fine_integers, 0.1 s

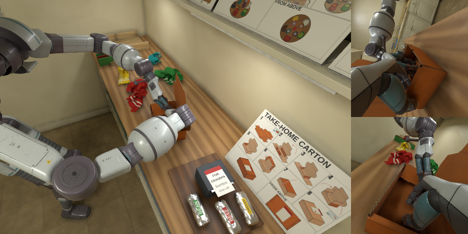R 771 -4 885, -9 6 -99, -12 99 7, 29, tips 21 34 153, 30 83 154, 5 83 155. L 765 138 928, 61 -5 -79, -9 99 -13, 37, tips 22 -29 154, 30 -87 155, 6 -87 155. Base. Camera 748 -696 1659, 5 71 -70, 100 -6 2
77105,-384,88495,1955,-30503,-952,2919,2137,3353,15347,2954,8300,15440,537,8324,15461,76514,13815,92821,-1683,24804,-1250,3734,2169,-2921,15351,2977,-8705,15460,607,-8685,15480,0,0,0

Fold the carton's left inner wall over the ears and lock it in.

76919,-450,86313,1941,-30407,-1344,3872,2259,2397,15471,2965,8341,15394,557,8363,15481,77254,13833,91997,-2004,23841,442,3325,2170,-3049,15348,3005,-8631,15468,607,-8087,15480,-1,10,4
